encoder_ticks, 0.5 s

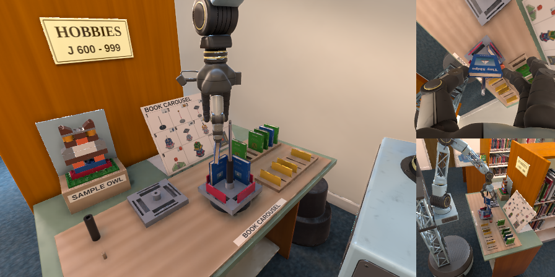R joints -49 18 -52 128 22 43 31, 536 32 270, 0 1 -100, 67 -75 -1, 69, tips 0 -48 176, 30 94 176, 0 45 178, -30 94 177. Torso joints 550. Camera 182 450 499, 62 -66 -43, -74 -67 -5
1487,2252,1458,3501,2297,2537,2396,69,0,-48,176,30,94,176,0,45,178,-30,94,177,550

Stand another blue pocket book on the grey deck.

1531,2278,1583,3544,2260,2454,2038,55,0,-27,172,30,94,176,0,14,171,-30,94,177,550
